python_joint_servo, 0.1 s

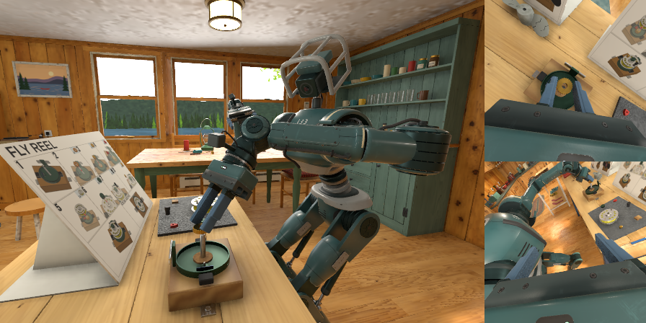R joints 44 44 6 128 -54 93 2, 291 -157 287, -4 90 -43, 97 -7 -23, 110. L joints 91 78 -86 108 -122 72 59, 525 451 115, 58 27 -77, 42 -91 0, 31. Torso joints 274. Base. Camera 547 861 305, -23 -96 -18, -97 23 1
right.servo_j([0.769, 0.770, 0.099, 2.242, -0.944, 1.622, 0.028])
right.gripper.move(0.110)
left.servo_j([1.581, 1.358, -1.498, 1.879, -2.122, 1.256, 1.029])
left.gripper.move(0.031)
torso.move(0.274)
base.move(0.000, 0.000, 0.000)

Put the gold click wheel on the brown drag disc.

right.servo_j([0.769, 0.770, 0.098, 2.241, -0.945, 1.622, 0.027])
left.servo_j([1.554, 1.359, -1.508, 1.881, -2.144, 1.229, 1.047])
left.gripper.move(0.000)
